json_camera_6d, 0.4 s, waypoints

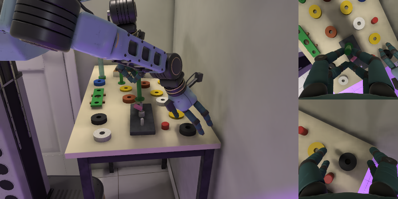R 134 60 737, 42 66 62, 54 37 -76, 100, tips 18 -58 131, 19 58 131, -19 58 131, -19 -58 131. L -46 -76 787, 12 76 64, 90 19 -40, 9, tips 19 12 129, 19 -13 130, -19 -5 127, -19 5 127. Base. Camera 424, 0 -90 -44
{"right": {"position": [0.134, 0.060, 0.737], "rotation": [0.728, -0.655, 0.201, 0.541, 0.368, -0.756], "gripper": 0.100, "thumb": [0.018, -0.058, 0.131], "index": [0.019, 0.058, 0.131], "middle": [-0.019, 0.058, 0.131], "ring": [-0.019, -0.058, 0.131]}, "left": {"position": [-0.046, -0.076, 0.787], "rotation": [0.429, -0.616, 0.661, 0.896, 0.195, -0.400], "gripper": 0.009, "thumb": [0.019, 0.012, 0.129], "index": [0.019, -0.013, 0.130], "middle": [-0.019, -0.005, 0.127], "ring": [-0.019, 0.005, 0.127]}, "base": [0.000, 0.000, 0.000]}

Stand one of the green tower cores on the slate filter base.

{"right": {"position": [0.134, 0.060, 0.737], "rotation": [0.728, -0.655, 0.202, 0.541, 0.367, -0.757], "gripper": 0.100, "thumb": [0.018, -0.058, 0.131], "index": [0.019, 0.058, 0.131], "middle": [-0.019, 0.058, 0.131], "ring": [-0.019, -0.058, 0.131]}, "left": {"position": [-0.041, -0.073, 0.792], "rotation": [0.434, -0.608, 0.665, 0.895, 0.209, -0.393], "gripper": 0.000, "thumb": [0.019, -0.013, 0.115], "index": [0.019, 0.026, 0.102], "middle": [-0.019, 0.025, 0.105], "ring": [-0.019, -0.024, 0.105]}, "base": [0.000, 0.000, 0.000]}
